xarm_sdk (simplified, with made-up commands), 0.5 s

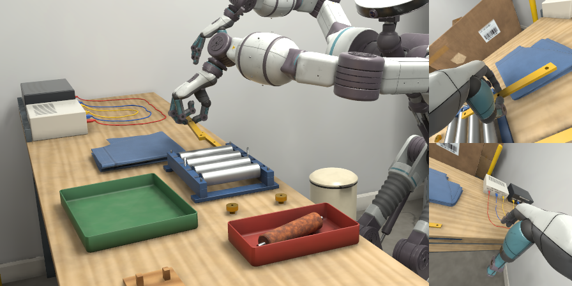R 362 -651 235, 0 0 -100, 71 -70 0, 119, tips 21 -14 152, 30 130 154, 6 130 155. L 750 -299 116, 1 1 -100, -94 34 -1, 4, tips 24 -40 133, 27 -73 136, 9 -56 78. Base. Camera 1782 1116 575, -60 -75 -29, -77 63 -4
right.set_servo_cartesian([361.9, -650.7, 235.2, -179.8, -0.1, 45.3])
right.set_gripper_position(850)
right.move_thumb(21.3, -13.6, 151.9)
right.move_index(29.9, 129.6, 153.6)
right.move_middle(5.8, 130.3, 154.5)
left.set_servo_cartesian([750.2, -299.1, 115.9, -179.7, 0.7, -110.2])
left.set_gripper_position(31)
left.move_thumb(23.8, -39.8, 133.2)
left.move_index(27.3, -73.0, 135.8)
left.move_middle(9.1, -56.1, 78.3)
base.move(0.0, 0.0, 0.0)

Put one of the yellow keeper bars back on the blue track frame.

right.set_servo_cartesian([361.4, -650.9, 235.8, -179.8, -0.1, 45.3])
right.move_thumb(21.2, -13.5, 151.9)
left.set_servo_cartesian([831.9, -207.4, 117.3, -179.8, 0.7, -109.2])
left.set_gripper_position(0)
left.move_thumb(24.6, -44.8, 131.2)
left.move_index(28.2, -67.8, 133.2)
left.move_middle(8.9, -55.6, 78.7)
base.move(-0.1, 0.0, 0.0)
